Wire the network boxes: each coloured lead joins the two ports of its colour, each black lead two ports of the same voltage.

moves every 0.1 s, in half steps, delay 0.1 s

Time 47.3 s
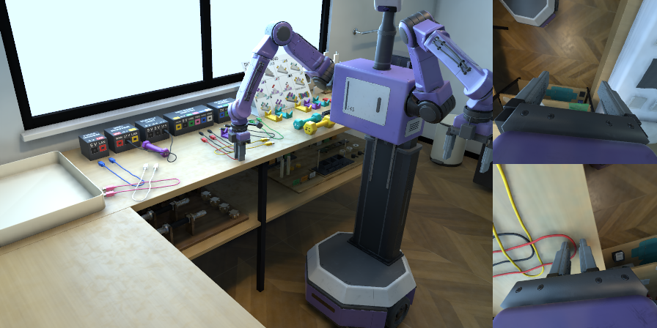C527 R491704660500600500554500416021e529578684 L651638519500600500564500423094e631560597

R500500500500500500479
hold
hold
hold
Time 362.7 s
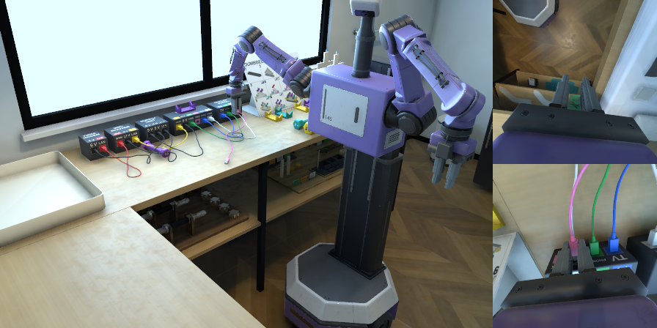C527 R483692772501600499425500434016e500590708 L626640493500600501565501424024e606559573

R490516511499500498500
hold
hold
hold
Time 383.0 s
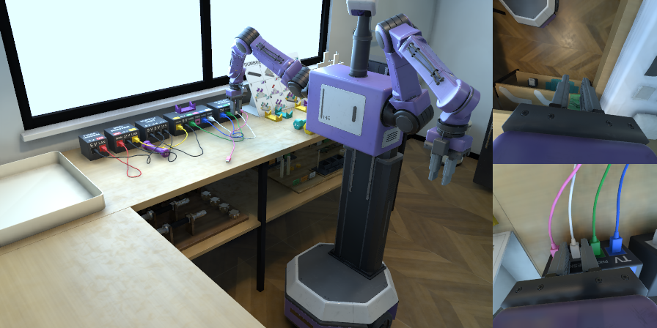C527 R482694773498600502425500434025e499590706 L624638494500600500565500424024e606559573

R499498498
R504484495
R507466486500498500500
R512448463500488500500
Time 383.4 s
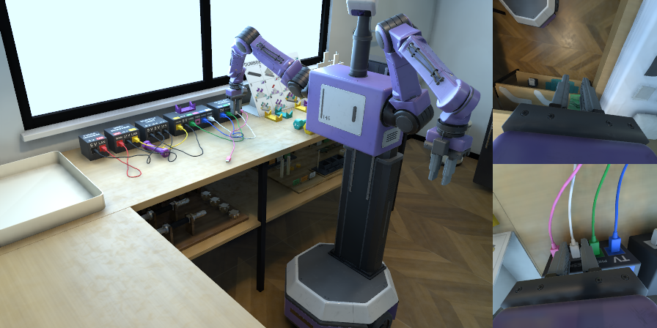C527 R483693773498600502425500434025e499589706 L624638495500600500565500424024e606559573

R512444435500474500500e509446437
R506458403500452500500
R498478380500434500500
R492494367500422500500
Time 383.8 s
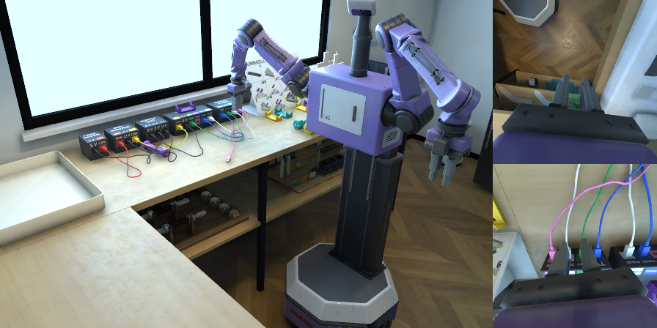C527 R484684761497600502438500421025e501580696 L624638494500600500565500424024e606559573

R489500363500420500505
R491500362500418500500
R491500362499420498500
R491498362499418498500e541464435
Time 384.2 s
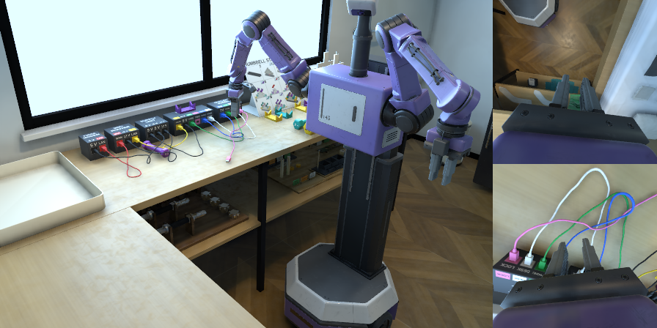C527 R483684737496600501482500402030e507571683 L624638494500600500565500424024e606559573

R491500362497420499500e542468437
R490500361498418501500
R490500361498420501500
R491498362498418501500
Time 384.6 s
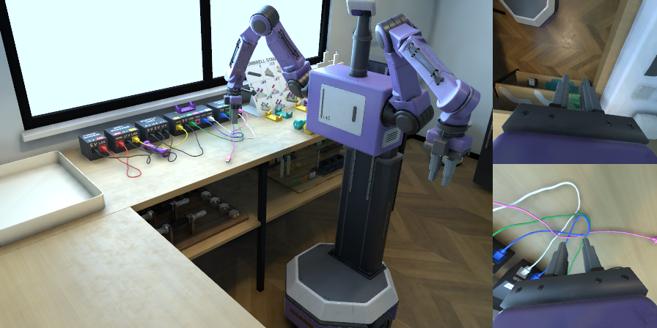C527 R482684713496600499531500405030e515565672 L624638494500600500565500424024e606559573

R489498363497420499500
R489500363497420499500
R488500362497420499500e533490459
R490500361498418501500e531494460
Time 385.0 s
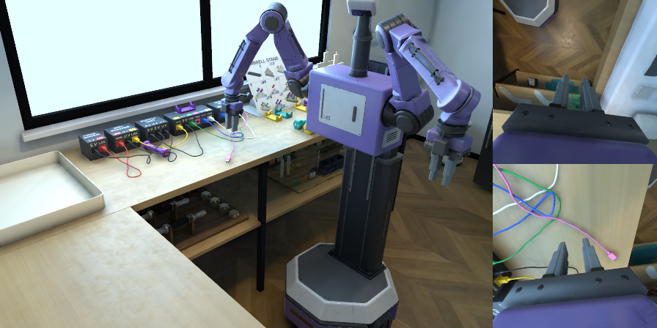C527 R481684689497600497572500430030e522561664 L624638494500600500565500424024e606559573

R491502362498420501500e524498463
R491514370497424499500e506504472
R491528381497432499500e487512480
R494542418497452499500e468518492
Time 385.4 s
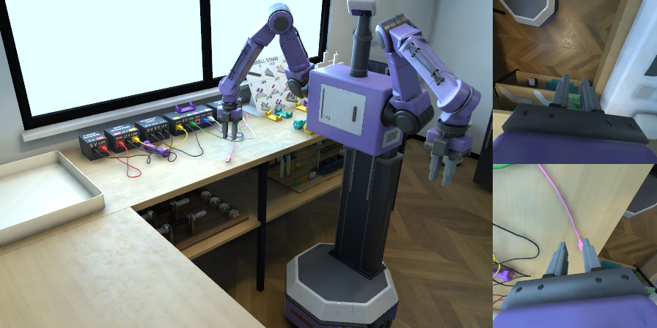C527 R480685666499600497596500471030e527561656 L624638494500600500565500424024e606559573

R495544456496474501500e462518501
R497532485e468514506
Re483506507
R499504498
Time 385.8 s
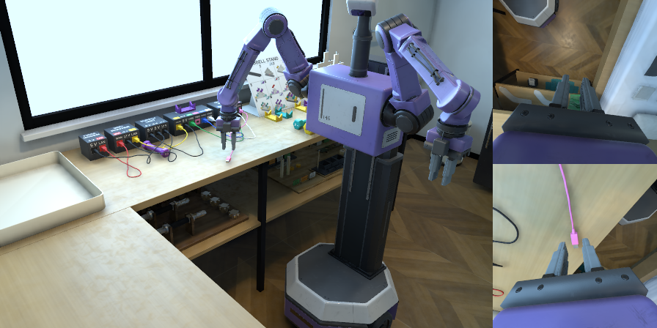C527 R480692658500600495599499488030e522564655 L624638494500600500565500424024e606559573

hold
hold
hold
hold
R500512500500504500500
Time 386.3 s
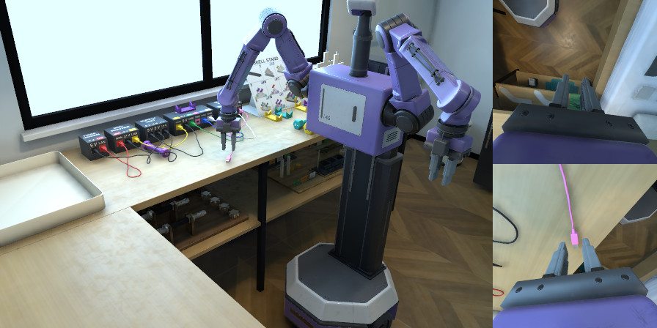C527 R480692657500600495599500487030e521564655 L624638494500600500565500424024e606559573

R500524500500508500500
R500542500500510500500
R498550501500508500500
R500548500500506500500
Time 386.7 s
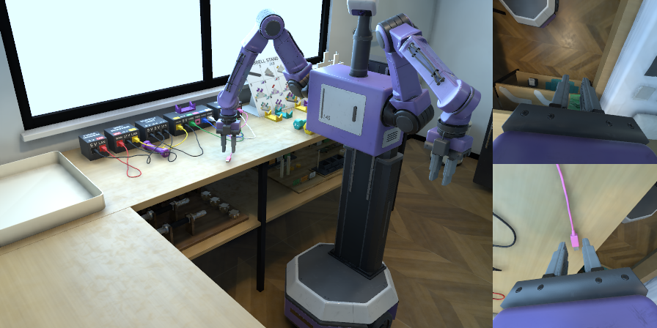C527 R480696657500600495599500484030e518566655 L624638494500600500565500424024e606559573

R500538500
R500522500
R500510500
hold
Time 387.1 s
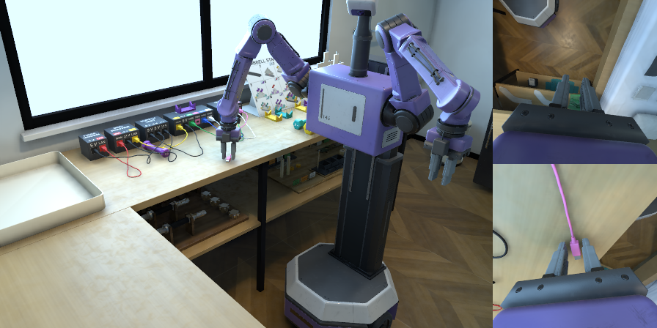C527 R479703657500600495598499481030e511570657 L624638494500600500565500424024e606559573

hold
hold
R500500500500500500470
hold
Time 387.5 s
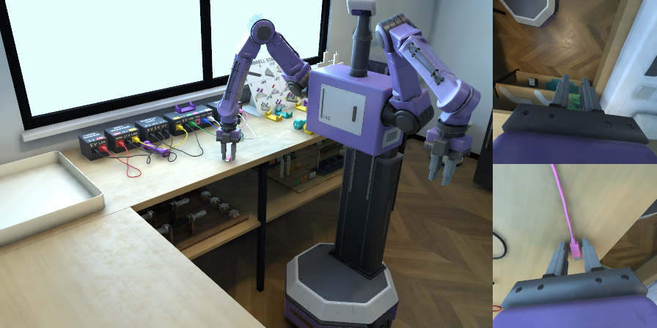C527 R479703657500600495598499481027e511570657 L624638494500600500565500424024e606559573

hold
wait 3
R500482500
R500460500
R500424500
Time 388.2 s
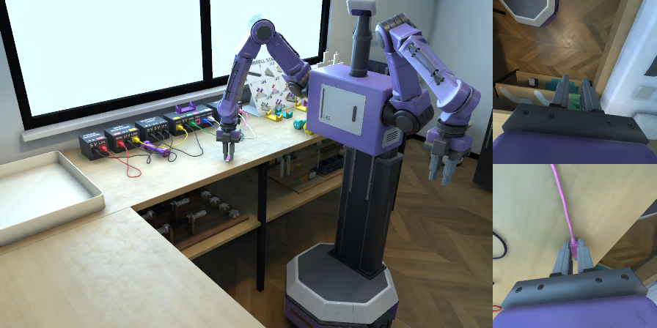C527 R479703657500600495598499481015e511570657 L624638494500600500565500424024e606559573

R501398502
R497378509500508500500e609452476
R490380525502522499500
R478406550502544499500
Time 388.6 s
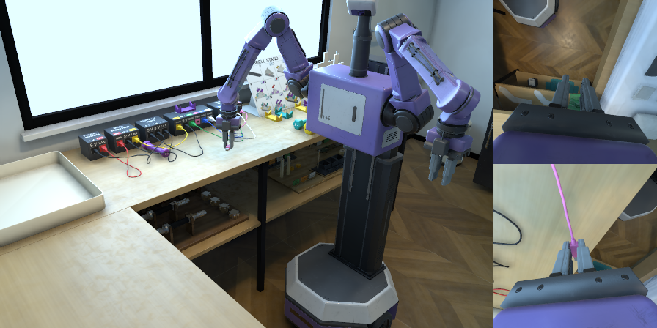C527 R479687658499600495598500480015e526562655 L624638494500600500565500424024e606559573

R467442574502566499500
R458474590499580498500
R455492596500584500500
R457498598500584500500e449520502
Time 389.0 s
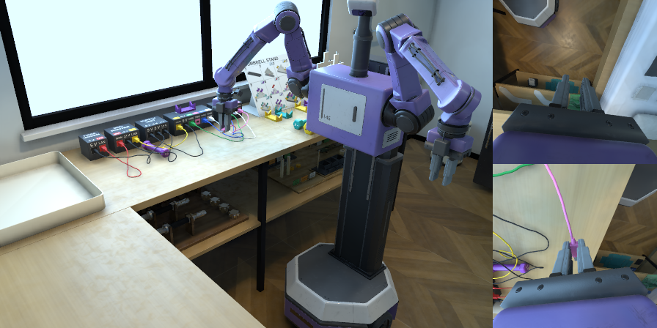C527 R474674669498600495586499449015e532560654 L624638494500600500565500424024e606559573

R460500596503584501500
R460500596502584499500
R460500596502584499500
R458500597500584500500
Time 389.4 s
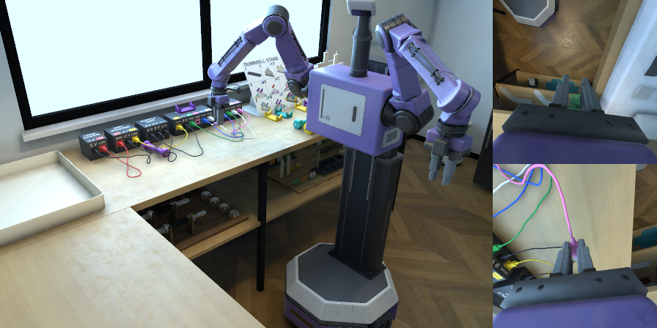C527 R467674685496600497549499413015e523563655 L624638494500600500565500424024e606559573

R459502598501584502500
R460500596503584501500e441536520
R460500596503584501500e439540521
R460500596502584499500e441542527
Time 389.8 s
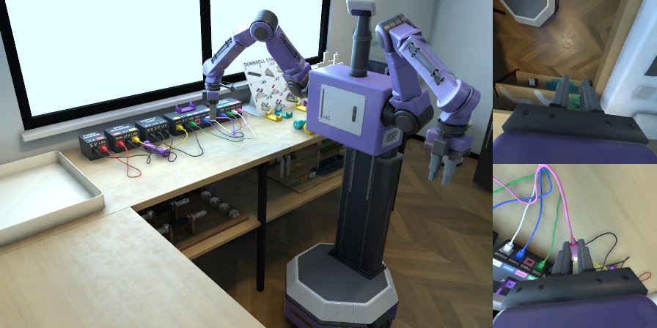C527 R459674702496600499500499400015e512568659 L624638495500600500565500424024e606559573

R460502596500584500500e445544536
R460506596500584500500
R462512592501580502500
R468540576501566502500
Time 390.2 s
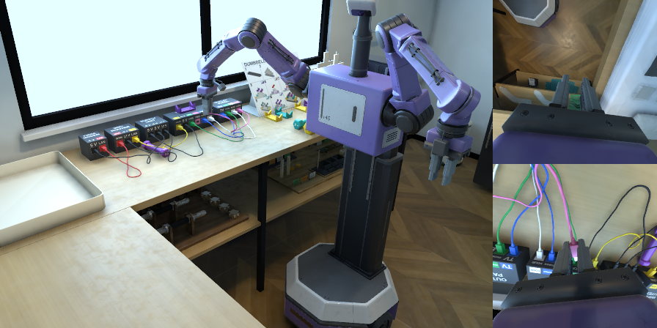C527 R451674719497600501451499413015e502576665 L624638494500600500565500424024e606559573

R477568556501548502500
R485592532501526502500
R489594517e464554526
R488572515
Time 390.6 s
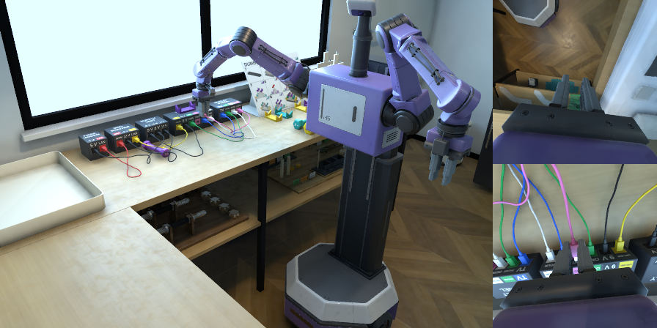C527 R446684730497600503425500434015e494586673 L624638494500600500565500424024e606559573

R485544517
R487518516
R494506509500500500500
hold
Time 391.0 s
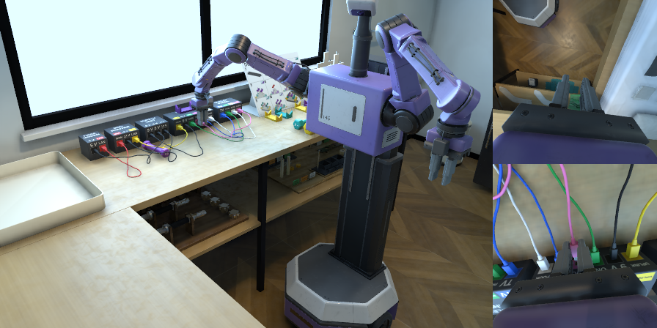C527 R444694733497600503424500435015e490592677 L624638494500600500565500424024e606559573

hold
hold
hold
R494498506
R490498511
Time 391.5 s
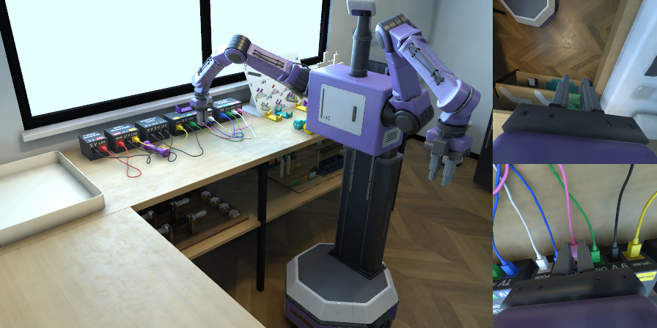C527 R444694733497600503424500435015e489593677 L624638494500600500565500424024e606559573

R484498520
R480500525
R477500527503500501500
R477500527504500502500
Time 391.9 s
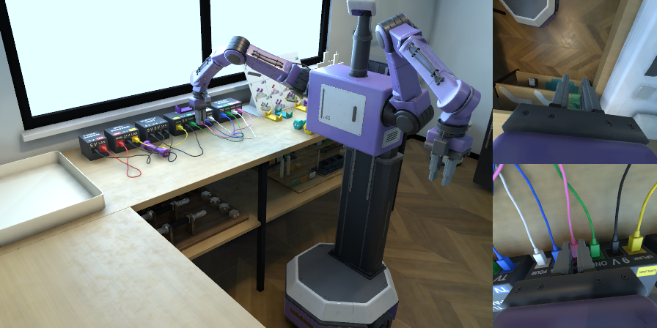C527 R441694736498600503424500435015e489594680 L624638494500600500565500424024e606559573

R481502522
hold
R488500510
R492500505502500503500
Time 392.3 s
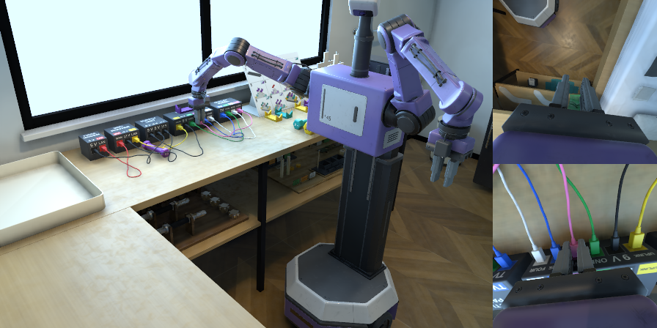C527 R441694737498600503424500434015e488597682 L625639494500600501565501424024e606559573

R496500501501500502500
R501500497
hold
R503500498500500500500
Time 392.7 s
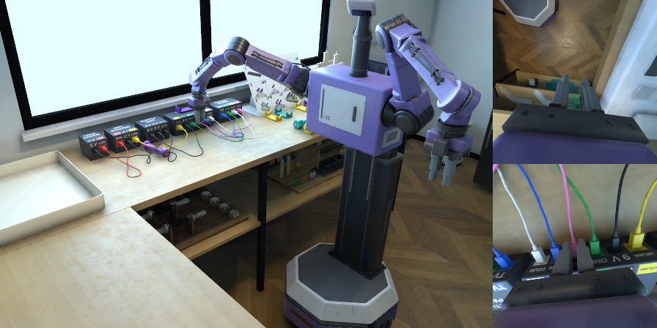C527 R440694737498600503424500435015e488595681 L624638494500600500565500424024e606559573

hold
R502500496 L503500501
hold
R502500496499500498510
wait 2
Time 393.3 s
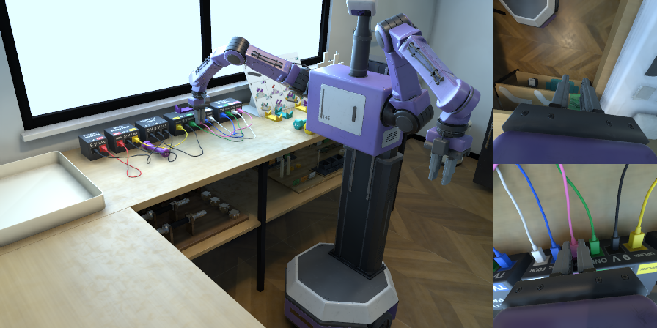C527 R441694737498600503424500435025e489595681 L624638495500600500565500424024e606559573

hold
R501498502 L497500499
R503484501
R507464496
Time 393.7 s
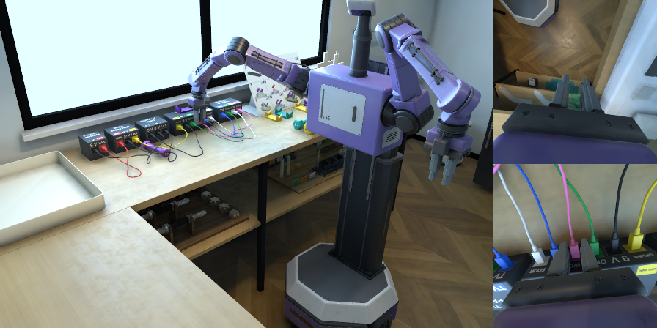C527 R441694737498600503424500434025e488595681 L624638495500600500565500424024e606559573

R508432490498500501500e516464477 L502500499
R508406490497500499500
R503388498496500498500
R494388516495500496500
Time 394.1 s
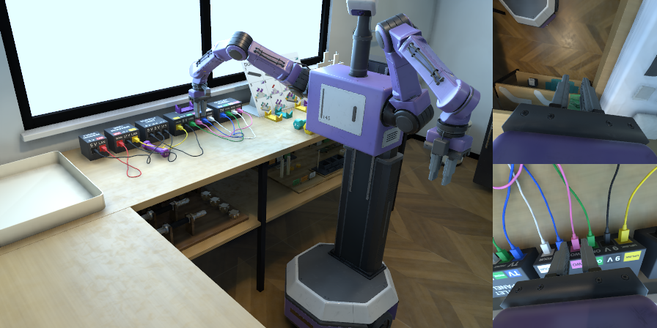C527 R442681735498600502425500434025e491590678 L624638494500600500565500424024e606559573

R477418546
R463456575
R450488592499500498500
R448502596
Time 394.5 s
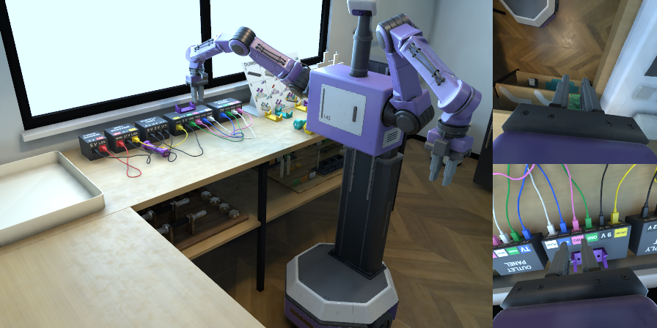C527 R438668743500600500424500434025e493586684 L625638494500600501565500424024e606559572

R457504581
R469504559
R482500531
hold
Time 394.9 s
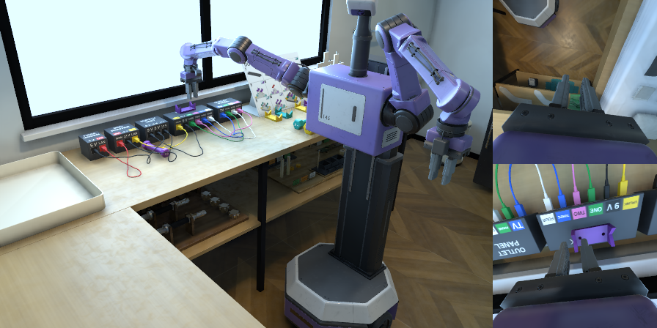C527 R430668757500600499425500434025e492598700 L624638495500600500565500424024e606559572

hold
hold
hold
R501514502
R501526502
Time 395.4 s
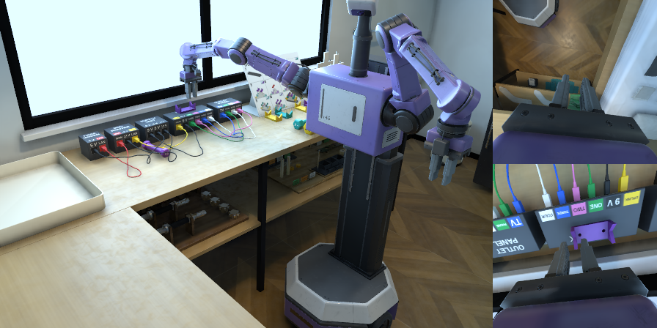C527 R430668757500600500425500434025e492600702 L624638494500600500565500424024e606559573

R503542501e491520497
R500548500
R500548500
R499540498 L500500500
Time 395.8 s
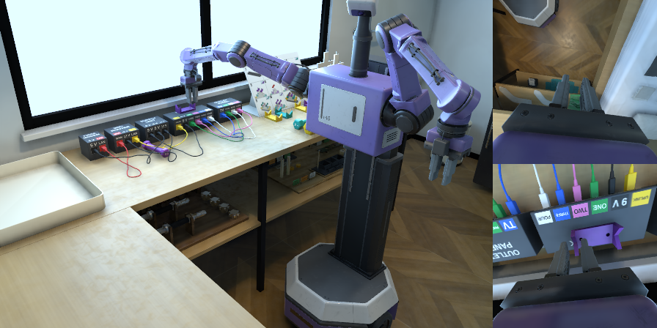C527 R430676757500600500425500434025e491603702 L624638494500600500565500424024e606559573

R500526500
hold
hold
hold
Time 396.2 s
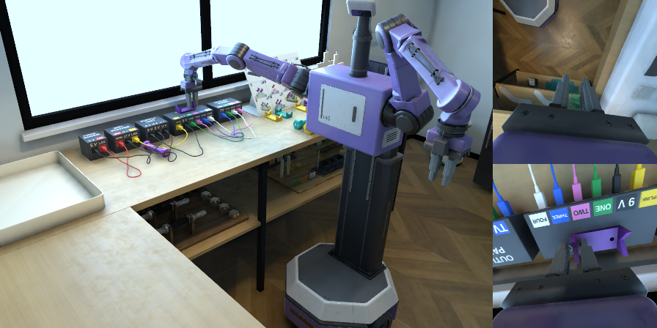C527 R430680757500600500425500434025e490605702 L624638494500600500565500424024e606559573

R502498499500500500475
hold
hold
R500500500
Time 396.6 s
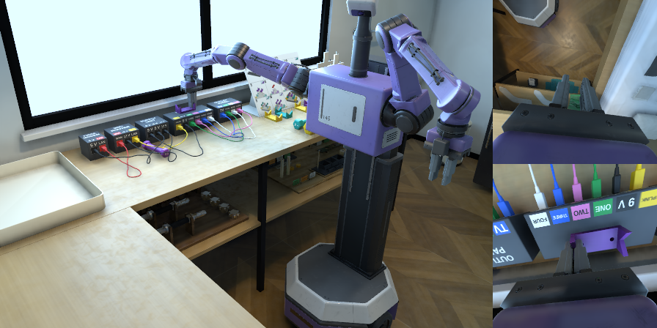C527 R430680757500600500425500434007e490605702 L624638494500600500565500424024e606559573

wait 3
R502482499
R506466494500494500500
R523462477500472500500
R547472459500446500500
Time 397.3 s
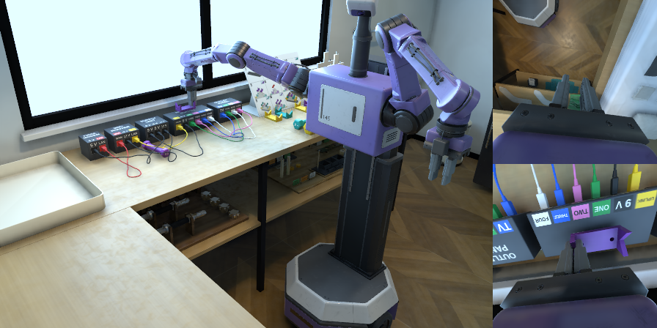C527 R430677757500600500426500433007e490604702 L624638495500600500565500424024e606559573

R565488443500426500500e512418427
R573500436500418500500e518424429
R574508435499414498500e522432435
R574512435499414498500
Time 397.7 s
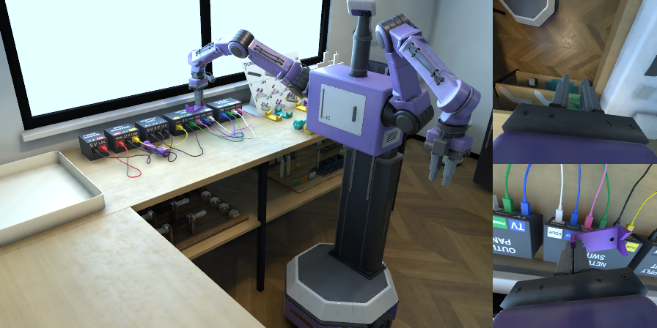C527 R441675748499600500461500408007e493590691 L624638494500600500565500424024e606559573

R574512435499414498500
R575512436499414498500
R574512435501414497500
R574512435501414497500e546450468
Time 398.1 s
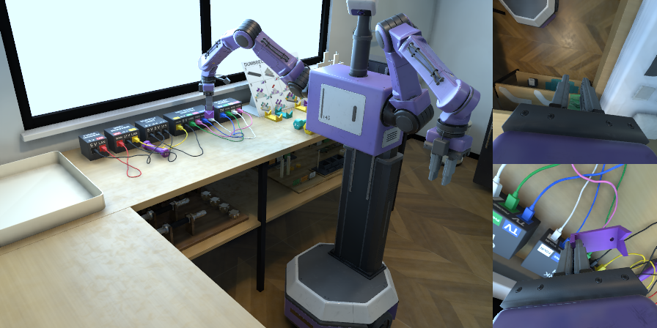C527 R454677737500600499512500401007e499579682 L624638494500600500565500424024e606559573

R574514435500414500500e546454472
R572520438499416498500
R562542445499428498500
R550562455499442498500
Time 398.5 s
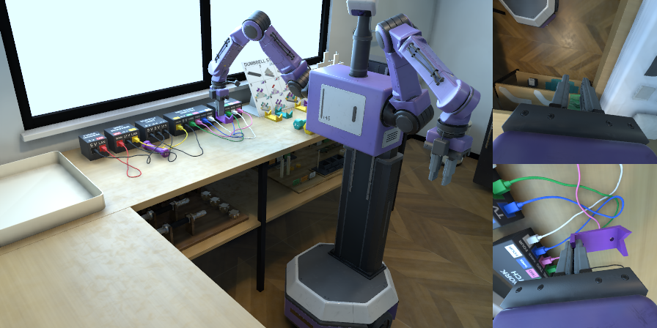C527 R467680726500600500560500420007e507570677 L624638494500600500565500424024e606559573

R530570473500464500500
R514560488500482500500
R503536498
R502516499
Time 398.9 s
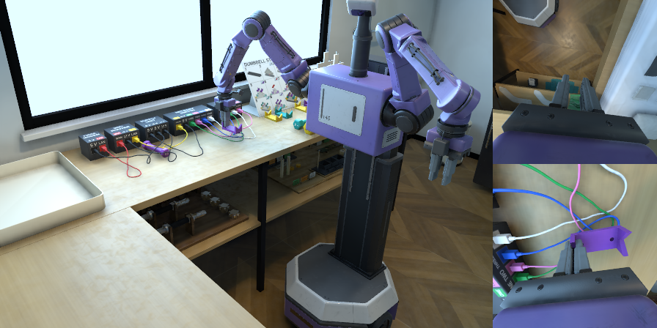C527 R473691721501600500575499434007e507570681 L624638494500600500565500424024e606559573

hold
hold
hold
R502508503500498500500
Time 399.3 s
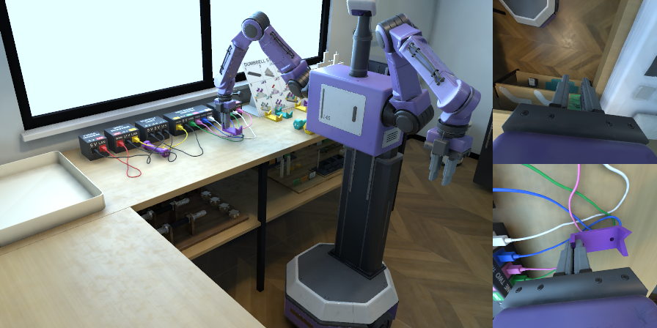C527 R473692721501600500575500434007e506571682 L624638494500600500565500424024e606559573

R502518506
R503526505500496500500
R501526504
R501524502
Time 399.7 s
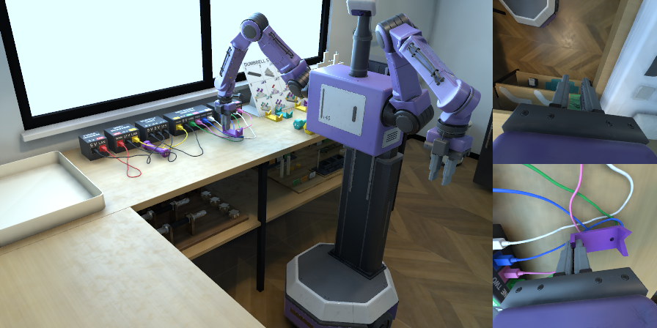C527 R473695722501600500576500435007e505572683 L624638494500600500565500424024e606559573

R499518503
R500512500
hold
hold
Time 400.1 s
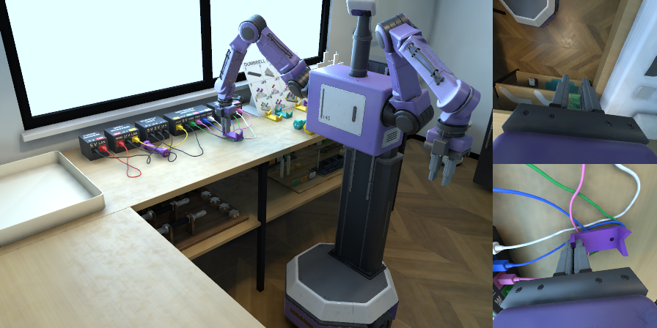C527 R473699722501600500577500436007e503574686 L624638494500600500565500424024e606559573

hold
R500500500500500500519
hold
hold
hold
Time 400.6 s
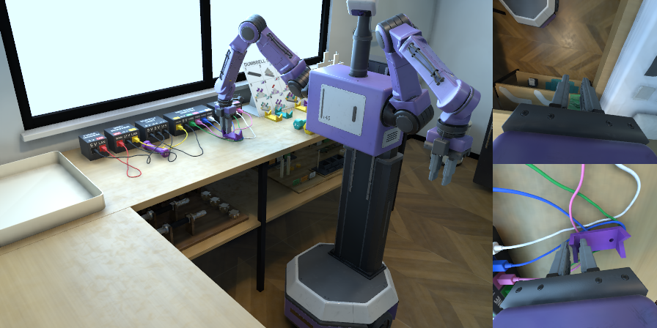C527 R473699722501600500577500436026e503575686 L624638494500600500565500424024e606559573

R500496500
R500486500
R500470500
R500450500e520476472
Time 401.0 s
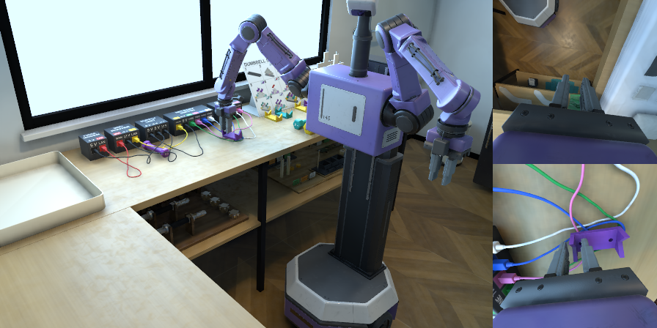C527 R473698722501600500577500436026e504574685 L624638494500600500565500424024e606559573

R501432497500500500540e529470464
R497418488500500500540e536464453
R492412477500500500540e543464448
R482408462500500500518e544466440
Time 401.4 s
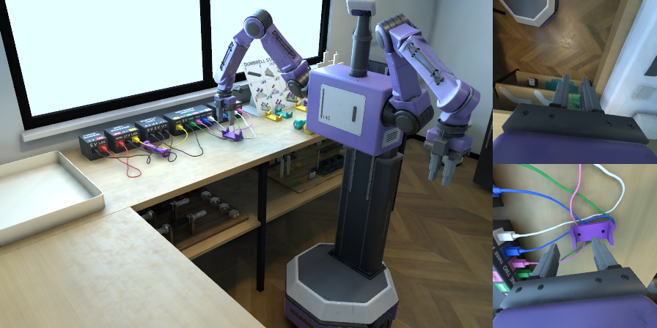C527 R473686721500600500577500436071e509569680 L624638494500600500565500424024e606559573

R476406449e545470434
R473408441e547476436
R476414442e542480444
R481432453e534488461
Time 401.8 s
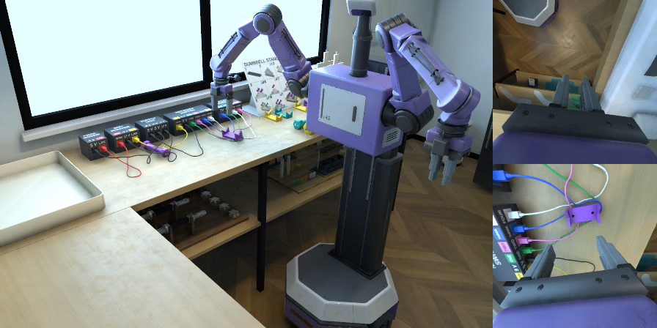C527 R469669712500600501577500436080e517563669 L624638494500600500565500424024e606559573

R486452468e522492476
R492478484e510498489
R496492493
hold
